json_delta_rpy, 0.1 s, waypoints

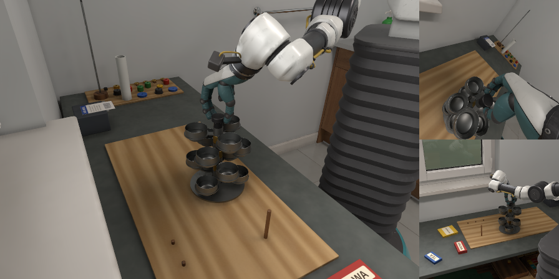R 605 -336 1002, 0 0 -100, -26 -97 0, 29, tips 8 24 123, 24 68 125, 7 70 125, -10 43 56, -22 42 51. Base. Camera 1136 -1 1320, -71 -48 -52, -56 83 0

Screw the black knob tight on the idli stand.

{"arm": {"position": {"x": -0.8, "y": -0.4, "z": -0.3}, "rotation": {"roll": 0.1, "pitch": -0.1, "yaw": 0.0}, "grip": 0.60, "thumb": {"thumb_x": 5.6, "thumb_y": -15.1, "thumb_z": 0.0}, "index": {"index_x": 0.0, "index_y": 14.6, "index_z": 0.0}, "middle": {"middle_x": 0.0, "middle_y": 13.6, "middle_z": 0.0}, "ring": {"ring_x": 0.0, "ring_y": -0.5, "ring_z": 3.0}, "little": {"little_x": 1.0, "little_y": -2.5, "little_z": 2.5}}, "base": {"forward": 0.8, "left": 0.0, "turn_left": 0.0}}
